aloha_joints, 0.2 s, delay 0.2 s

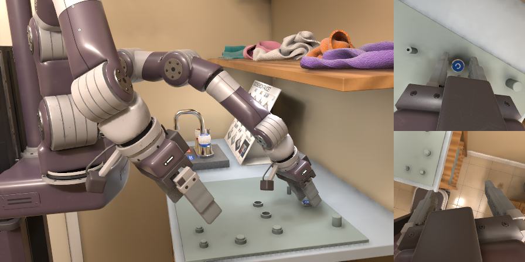R joints 68 -6 36 116 48 48 -131, 276 -394 186, 50 23 -83, 43 -90 1, 94. L joints -34 56 25 51 -44 37 87, 603 -62 30, 49 18 -85, 34 -94 0, 40. Torso joints 714. Base. Camera 230 -970 423, 10 97 -21, 99 -12 -6
[-0.590, 0.983, 0.432, 0.882, -0.776, 0.647, 1.521, 0.43, 1.188, -0.109, 0.626, 2.016, 0.840, 0.838, -2.282, 1.00, 0.714, 0.000, 0.000, 0.000]

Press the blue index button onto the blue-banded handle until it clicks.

[-0.589, 0.985, 0.429, 0.881, -0.773, 0.649, 1.517, 0.13, 1.188, -0.108, 0.626, 2.016, 0.840, 0.838, -2.282, 1.00, 0.714, 0.000, 0.000, 0.000]
